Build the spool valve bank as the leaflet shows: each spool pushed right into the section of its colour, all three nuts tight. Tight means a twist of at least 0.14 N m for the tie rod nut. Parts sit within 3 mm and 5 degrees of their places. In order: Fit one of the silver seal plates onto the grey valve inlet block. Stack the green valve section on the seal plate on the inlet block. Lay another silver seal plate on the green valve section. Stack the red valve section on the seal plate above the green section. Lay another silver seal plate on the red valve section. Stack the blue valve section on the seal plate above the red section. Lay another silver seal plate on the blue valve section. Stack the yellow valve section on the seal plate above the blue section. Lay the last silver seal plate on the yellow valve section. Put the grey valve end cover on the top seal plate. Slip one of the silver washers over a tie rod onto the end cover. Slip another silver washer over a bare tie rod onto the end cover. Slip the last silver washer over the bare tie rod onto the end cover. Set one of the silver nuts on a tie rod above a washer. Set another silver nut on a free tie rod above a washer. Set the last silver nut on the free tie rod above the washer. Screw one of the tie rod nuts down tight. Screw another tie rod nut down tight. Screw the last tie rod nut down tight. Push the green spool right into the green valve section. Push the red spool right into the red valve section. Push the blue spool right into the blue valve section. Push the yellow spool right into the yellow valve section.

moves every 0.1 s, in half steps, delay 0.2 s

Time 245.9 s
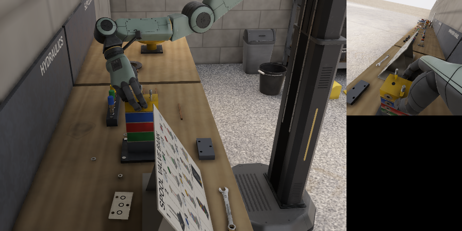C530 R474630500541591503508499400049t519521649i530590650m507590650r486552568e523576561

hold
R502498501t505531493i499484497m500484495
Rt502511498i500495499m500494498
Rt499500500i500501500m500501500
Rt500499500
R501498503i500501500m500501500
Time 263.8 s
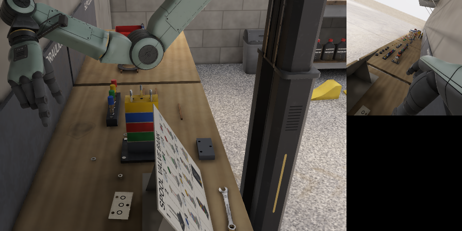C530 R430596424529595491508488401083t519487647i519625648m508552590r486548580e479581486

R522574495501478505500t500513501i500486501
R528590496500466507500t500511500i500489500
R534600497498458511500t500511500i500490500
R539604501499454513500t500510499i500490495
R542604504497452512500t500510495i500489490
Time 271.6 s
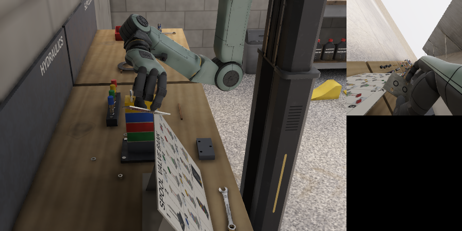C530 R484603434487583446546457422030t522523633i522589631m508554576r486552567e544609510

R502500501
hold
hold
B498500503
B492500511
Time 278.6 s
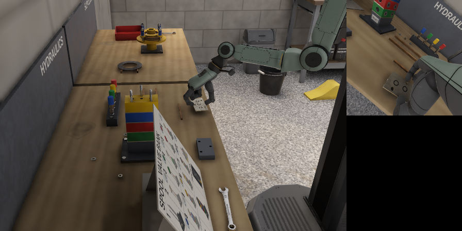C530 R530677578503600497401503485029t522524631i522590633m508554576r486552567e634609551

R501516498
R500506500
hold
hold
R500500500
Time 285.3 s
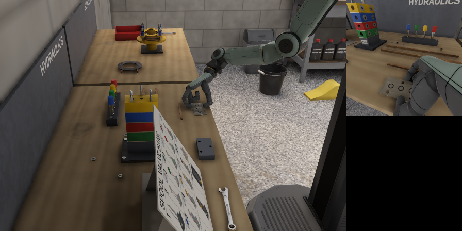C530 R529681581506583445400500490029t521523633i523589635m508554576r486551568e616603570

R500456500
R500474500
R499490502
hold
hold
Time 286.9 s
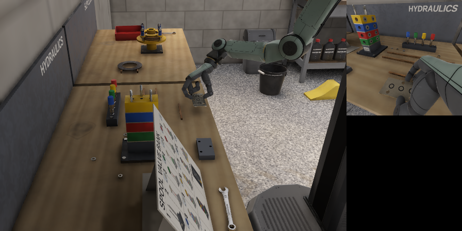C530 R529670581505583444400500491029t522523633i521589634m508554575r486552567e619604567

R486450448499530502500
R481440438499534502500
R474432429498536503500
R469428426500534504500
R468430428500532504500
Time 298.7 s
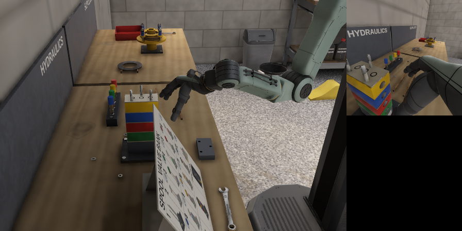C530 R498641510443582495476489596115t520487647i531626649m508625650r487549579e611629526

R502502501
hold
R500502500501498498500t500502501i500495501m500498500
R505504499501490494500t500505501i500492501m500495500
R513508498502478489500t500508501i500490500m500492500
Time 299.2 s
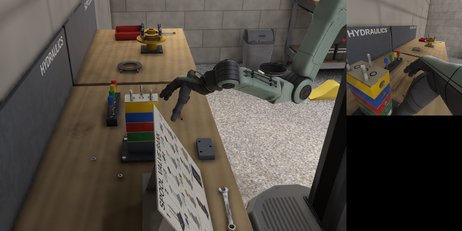C530 R498641510443582495476489596115t520487647i531626649m508625650r487549579e611630526

R524518495502466485500t500510501i500490500m500490500
R534526490505456480500t500510501i500490500m500489500
R540532486508450479500i500490500m500489500
R545534487510448478500t500504499i500495500m500489500
R548536484512448479500t500503498i500495500m500495500
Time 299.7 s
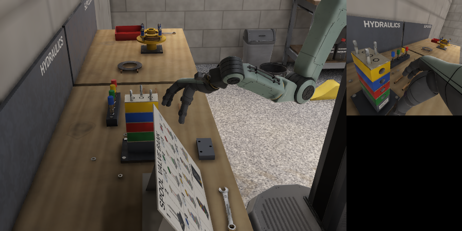C530 R503645508456589484451491587095t520498650i531610650m508613650r487549579e617632531

R549536482514448480500t500506499m500496500
R548536484517448482500t500501500i500499500m500499500
R548536484519448483500t500508500i500494500m500493499r500500499
R546534485518448485500t500501500i500499500m500499500r500500501
R543532486519448488500t500503500
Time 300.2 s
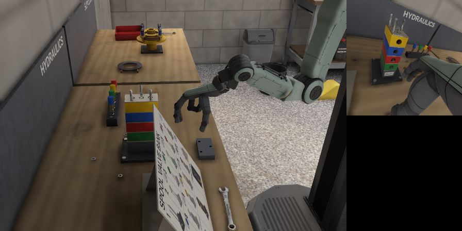C530 R518655504483597482414495551078t520506649i531602650m508603650r487549579e627635537

R539528488519452490500t500501500r500500501
R530524492517458494500
R517520494512468495500
R508518498508480498500
R503512499504490498500
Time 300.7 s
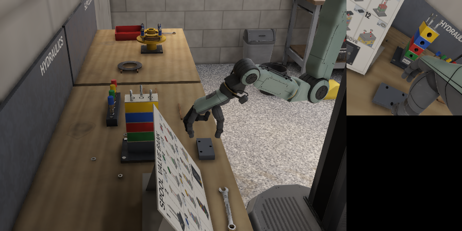C530 R529664501499600497400499506073t520510649i531601650m508602650r487548580e633637540

hold
hold
hold
hold
hold
R498500499
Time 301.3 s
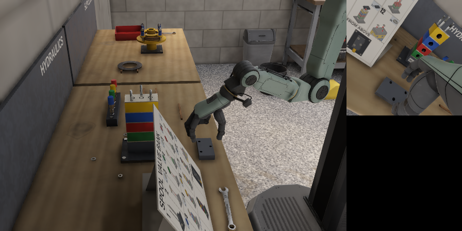C530 R531666501501600500400501496073t520510649i531601650m508602650r487548580e634637541

hold
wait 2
R499516502
R499532502501500503500
R500538500
R501536498
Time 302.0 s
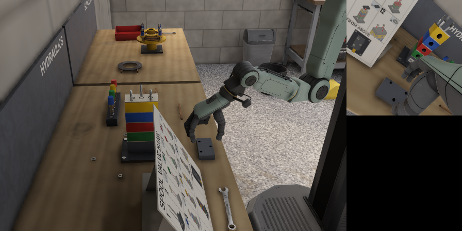C530 R530668501501600500400501496073t520510649i531601650m508602650r487548580e634637541

R500532500
R502526501
R502514501
hold
R500500500
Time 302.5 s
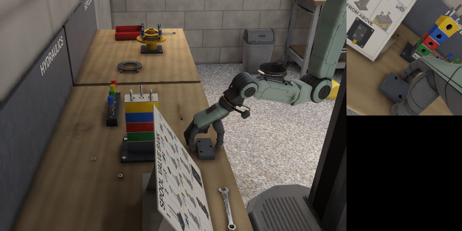C530 R530677501500600501400500496073t520510649i531601650m508602650r487548580e637637542

hold
Rt500501500i500498500m500498500
Rt500504500i500495500m500495500
Rm500495500
Rt499504500i500495500m500495500
Rt499504500i500495500m500495500
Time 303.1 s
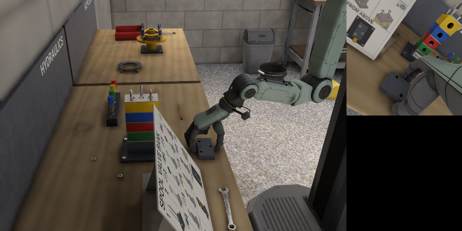C530 R530678501500600501400500496067t520512649i531598650m508598650r487548580e637637542

Rt500504500i500495500m500495500
Rt500504500i500495500m500495500
Rt500504500i500499500m500495500
Rt500504500m500501500
Rt500505500i500501500m500501500
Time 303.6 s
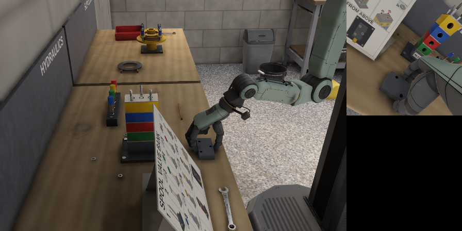C530 R530677501500600500400500496055t519518649i531592650m508592650r487548580e637637542

Rt501513498i499492499m500492498r500500498
Rt502527494i499484497m499483495r500500496
R500498500t503539489i498477495m499478493
R500488500i498479495r500500496
R500476500t503539488i498478495m499478493r500500497
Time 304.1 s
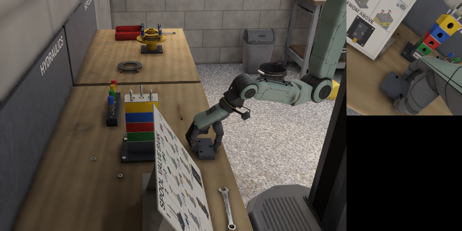C530 R530678501500600501400500496050t520522649i531591650m508591650r487549577e637637542

R498458499t504540488r500500497
R500446500r500501497
R500442500
R500452500r500501497
R500472500
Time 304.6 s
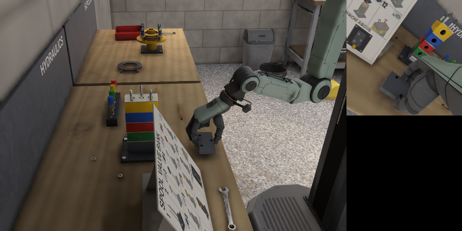C530 R531669501500600500400500496049t520521649i531590650m508590650r487549572e636637542

R500488500r500501497
hold
hold
R494476503499488502500t503540487r500501499
R485452505499474502500
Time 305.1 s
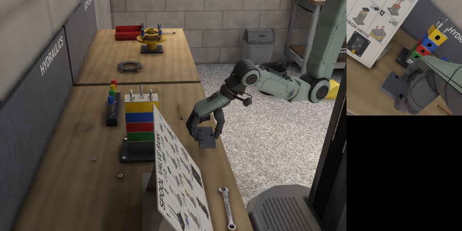C530 R530665501500600501400500496049t520521649i531590650m508590650r486551568e634637541

R472422509499462502500
R461400512500456500500
R452386511499454502500
R446386510499452502500
R439392509499452502500
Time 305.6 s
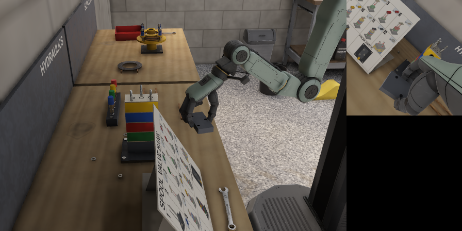C530 R523647503499600500406499466049t520521649i531590650m508590650r486551568e624635539

R435398508500452500500
R434408506498452499500
R432418502498452499500
R431428499500454500500
R435442497500456500500
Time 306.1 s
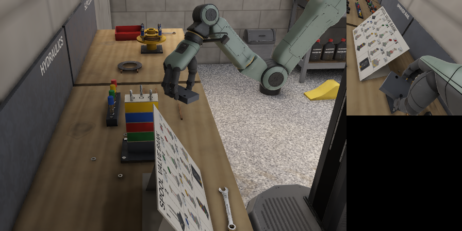C530 R506621504499600498432498427049t520521649i531590650m508590650r486551568e592622539

R436452495500458500500
R440462495500460500500
R448472493500464500500
R454482492502466501500
R456486493502468501500t502540488
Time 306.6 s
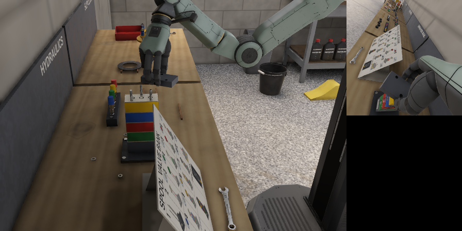C530 R488609503501600499467499406049t520521649i531590650m508590650r486551568e566600540

R461488491501470503500
R467494493501472503500
R472498493502474501500
R478502494500478500500
R489508496499484502500
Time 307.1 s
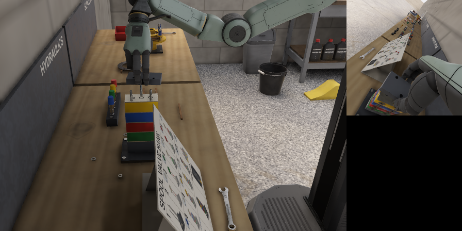C530 R476608501501600500497500400049t519521649i531590650m508590650r486551568e554581538

R497508501501490503500
hold
hold
R503492499500500500500
hold
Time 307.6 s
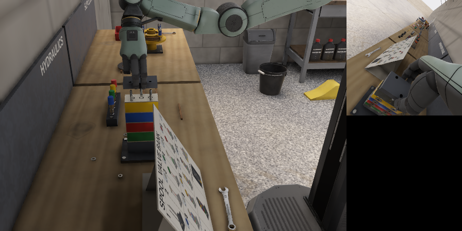C530 R474611500500600501508501400049t519521649i531590650m508590650r486551568e550572537

hold
R502494501
R503496499499502502500
R503498499499504502500
R503500499
R502502501
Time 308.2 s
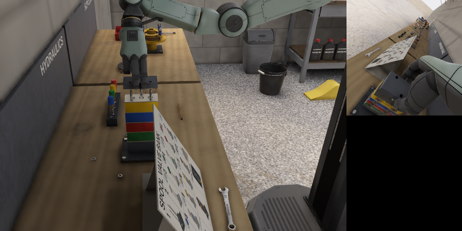C530 R474611500500600500508500400049t519521649i531590650m508590650r486551568e550573537

R502500501
R502500501
R502500501
R503502499
R503502499
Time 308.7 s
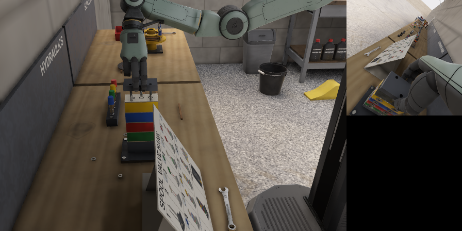C530 R474613500500600500507500400049t519521649i531590650m508590650r486551568e551574538

R503504499
R502504501
R502502501
R502500501
R502500501
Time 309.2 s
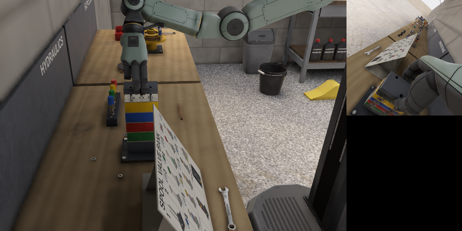C530 R474616500500600500507500400049t519521649i531590650m508590650r486551568e551575537

R502500501
R502498501
R502498501
hold
R503496499
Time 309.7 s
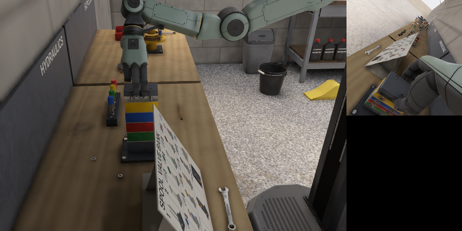C530 R474618500500600500507500400049t519521649i531590650m508590650r486551568e551576538

hold
hold
R502492501
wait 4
R504490500
hold
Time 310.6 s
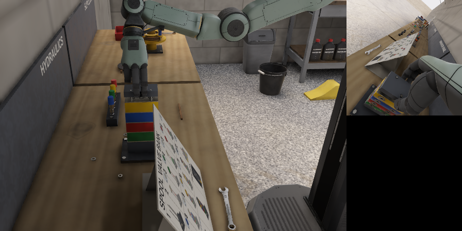C530 R474619500500600500507500400049t519521649i531590650m508590650r486551568e551576538

hold
hold
R502500501
R502506501
R503510499
R503510499
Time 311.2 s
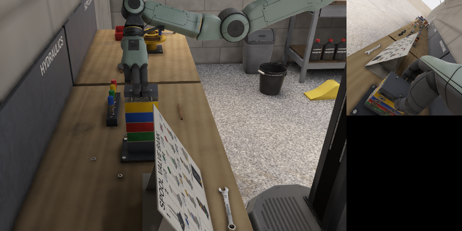C530 R474619500500600500507500400049t519521649i531590650m508590650r486551568e552576538

R502506501
R502502501t505540488
R502498501
hold
hold
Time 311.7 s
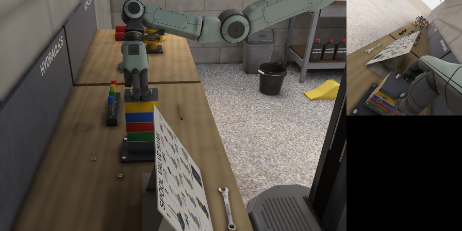C530 R474623500500600500507500400049t519521649i531590650m508590650r486551568e552577538

R503498499t503531493i498484497m500484496
Rt501511499i499494500m500494499
Rt499500500i500501500m499500500
Rt500500499m500501500
Rt500500499i500501500
Ri500501500m500501500
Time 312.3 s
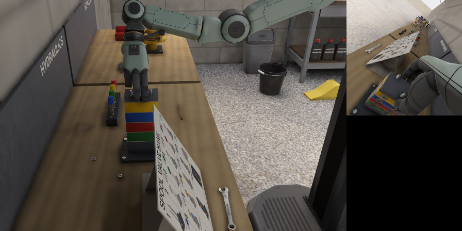C530 R474623500500600500507500400052t519519649i530590650m508590650r486551568e552577538

R502500501t501498500i500503500m500503500
Rt501494500i500506499m500507499r500499503
Rt501491501i500509500m500509500r500497507
Rt500495500m500506500r500497508
Rt500499500i500502500m500502500r500499507
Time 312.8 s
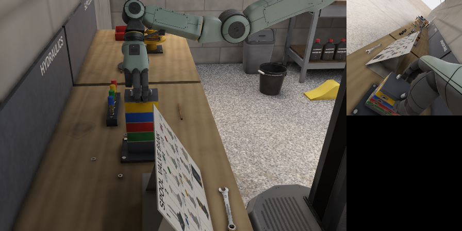C530 R475623500500600500507500400063t519515648i530596650m508597650r487551569e552578538

Rm500499500r500500505
R500496500t500501500
R500482500r500500502
R500464500
R499444497501498498500
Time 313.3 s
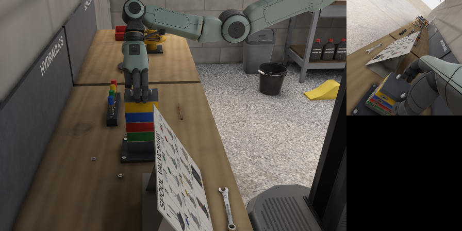C530 R475622500500600500507500400069t519512648i530600650m508600650r487549579e552577538

R499432495
R497438494501498498500
R497454494501498498500
R498476496
hold
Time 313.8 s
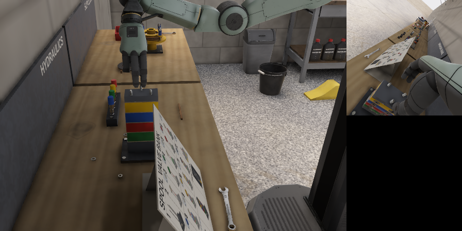C530 R474607499500600501508501400069t519512648i530600650m508600650r487549579e549570537

R500500500
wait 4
R500502500
hold
hold
hold
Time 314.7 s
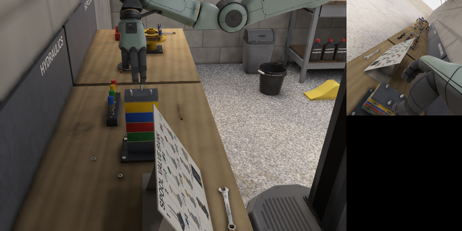C530 R474605498501600501508501400069t519512648i530600650m508600650r487549579e548568536

Ri500501501m500499500
Rt500494501i498508501m499486495
Rt500485501i494516501m499465476
Rt500479499i493520499m500458455
Rt500482498i492516497m501471453
hold
Rm501497488
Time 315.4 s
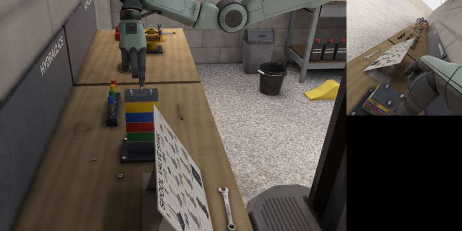C530 R474605498501600501508501400072t519501650i526613651m507572634r487549579e548568536

Rm500499493
Rm500500495
hold
B505500500
B514500500
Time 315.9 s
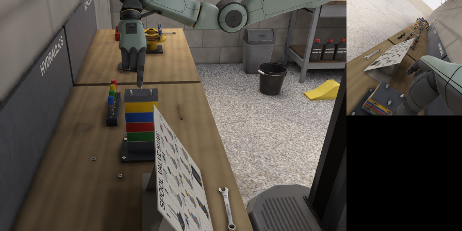C530 R474605498501600501508501400082t519487647i520625648m508552591r487549579e548568536

B524500500
B534500500
B542500500
R496502500 B549500501
B554500501
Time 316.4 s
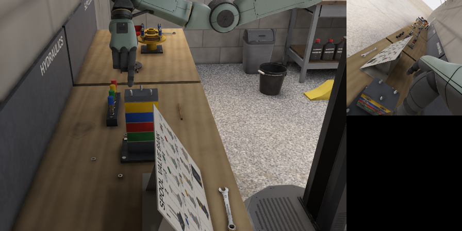C530 R464605498501600501508501400083t519487647i520625648m508552590r487549579e539568535

B557500501
B557500500
B557500500
B555500500
B549500500
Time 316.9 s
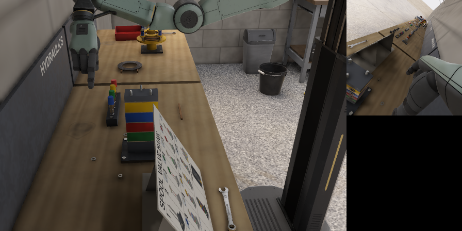C530 R434605495501600501508501400083t519487647i520625648m508552590r487549579e509568533

B542500500
B535500501
R504496500500500500500 B526500501
B516500500
hold
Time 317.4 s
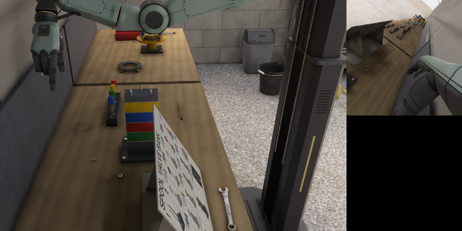C530 R408605493501600501509501400083t519487647i520625648m508552590r487549579e483568531

hold
B500500500
hold
hold
hold
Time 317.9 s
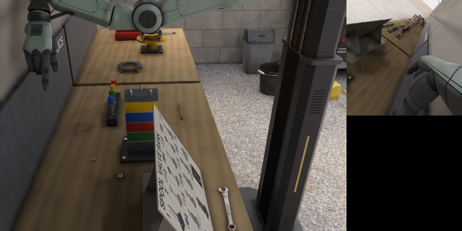C530 R405605492501600501509501400083t519487647i520625648m508552590r487549579e479567530

hold
hold
hold
hold
hold
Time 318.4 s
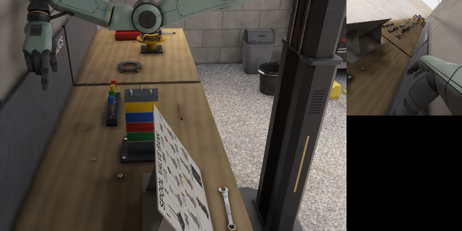C530 R404605492501600501509501400083t519487647i520625648m508552590r487549579e479567530

hold
hold
hold
hold
hold
